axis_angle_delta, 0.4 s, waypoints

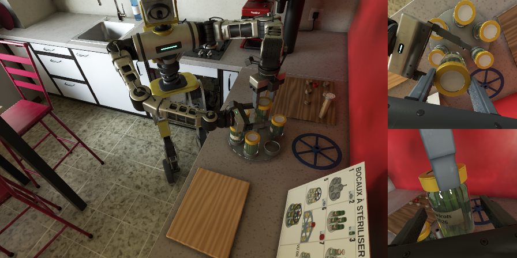R 530 260 1087, 9 99 -10, 100 -9 0, 95. L 531 258 1151, 0 0 -100, -15 99 0, 58. Base. Camera 1106 -112 1725, -68 12 -73, 27 96 -10

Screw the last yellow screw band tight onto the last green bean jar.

right position: -0.5 -8.1 0.2; rotation: -0.34 0.08 0.94 0.2
left position: 2.2 2.3 0.2; rotation: 0.01 0.00 1.00 38.5; gripper: 4.5
base: 0.0 0.0 0.0
